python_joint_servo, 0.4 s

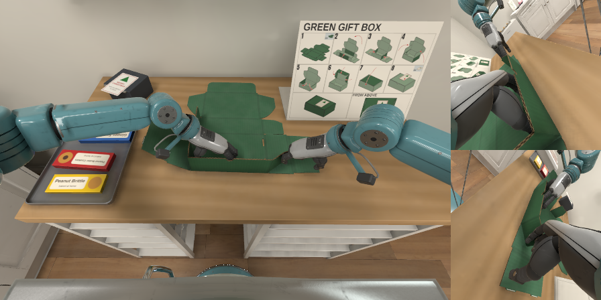R joints 48 60 -58 120 66 -60 -24, 417 -213 37, 16 -18 -97, 30 95 -13, 47, tips 15 4 124, 15 89 125, 6 43 74. L joints 77 31 -93 94 94 -45 -36, 436 30 16, 1 -1 -100, 1 100 -1, 71, tips 16 -3 124, 21 -89 125, 4 -88 125. Torso joints 345. Base. Head 0 54. Camera 126 0 511, 58 0 -81, 0 -100 0
right.servo_j([0.832, 1.040, -1.006, 2.092, 1.154, -1.049, -0.425])
right.gripper.move(0.047)
right.move_thumb(0.015, 0.004, 0.124)
right.move_index(0.015, 0.089, 0.125)
right.move_middle(0.006, 0.043, 0.074)
left.servo_j([1.342, 0.539, -1.632, 1.638, 1.636, -0.793, -0.628])
left.gripper.move(0.071)
left.move_thumb(0.016, -0.003, 0.124)
left.move_index(0.021, -0.089, 0.125)
left.move_middle(0.004, -0.088, 0.125)
torso.move(0.345)
base.move(0.000, 0.000, 0.000)
head.move(0.000, 0.950)

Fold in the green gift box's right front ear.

right.servo_j([0.916, 0.830, -1.040, 2.010, 1.060, -1.174, -0.323])
right.gripper.move(0.048)
right.move_thumb(0.015, 0.004, 0.123)
right.move_index(0.014, 0.089, 0.124)
right.move_middle(0.006, 0.044, 0.074)
left.servo_j([1.322, 0.532, -1.641, 1.616, 1.637, -0.789, -0.651])
left.gripper.move(0.070)
left.move_thumb(0.015, -0.006, 0.125)
left.move_index(0.022, -0.090, 0.126)
left.move_middle(0.004, -0.092, 0.126)
